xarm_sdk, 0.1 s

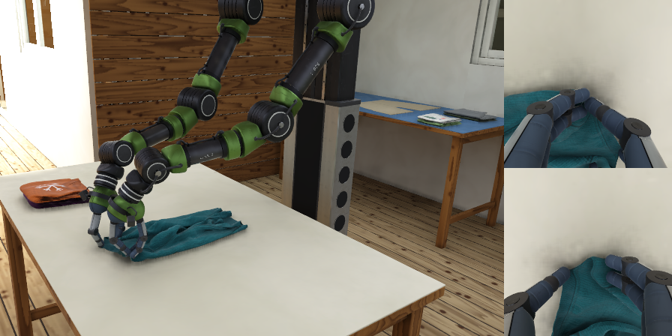R 674 -81 19, -5 0 -100, -91 -42 5, 44, tips 0 -31 145, 12 30 147, -12 30 147. L 679 55 35, -4 0 -100, 91 -41 -3, 0, tips 0 5 145, 12 -7 147, -12 -8 145. Base. Camera 1194 1069 609, -65 -70 -30, -74 67 3
right.set_servo_cartesian([673.8, -80.7, 19.3, 177.3, 1.2, -65.2])
right.set_gripper_position(294)
right.move_thumb(0.0, -30.9, 145.4)
right.move_index(11.5, 29.5, 146.7)
right.move_middle(-11.5, 30.0, 146.7)
left.set_servo_cartesian([679.2, 54.6, 34.6, -178.0, 0.6, 65.6])
left.set_gripper_position(0)
left.move_thumb(0.0, 4.6, 145.2)
left.move_index(11.5, -6.6, 147.3)
left.move_middle(-11.5, -7.7, 145.4)
base.move(0.0, 0.0, 0.0)

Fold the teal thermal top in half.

right.set_servo_cartesian([673.4, -80.8, 14.8, 177.3, 1.2, -65.1])
right.set_gripper_position(292)
right.move_thumb(0.0, -30.7, 145.3)
right.move_index(11.5, 29.1, 146.7)
right.move_middle(-11.5, 30.7, 147.0)
left.set_servo_cartesian([679.3, 54.6, 34.5, -178.0, 0.6, 65.6])
left.set_gripper_position(2)
left.move_thumb(0.0, -19.9, 131.0)
left.move_index(11.5, 14.9, 136.5)
left.move_middle(-11.5, 8.7, 138.1)
base.move(0.1, 0.0, 0.0)
